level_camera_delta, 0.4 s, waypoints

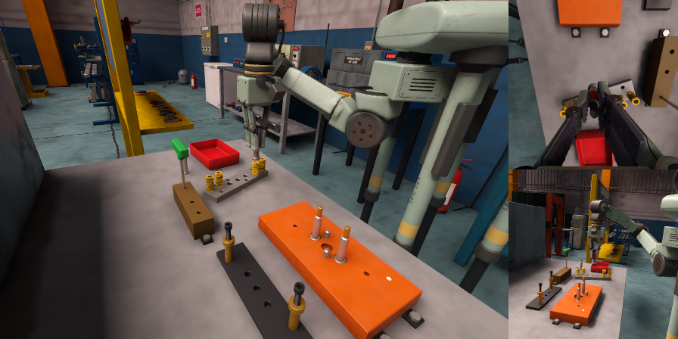R 13 208 566, 0 100 -1, -87 0 -49, 12. Base. Camera 364, 1 45 89, 100 -3 0

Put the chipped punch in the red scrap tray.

R423526628500500501489 B500500500
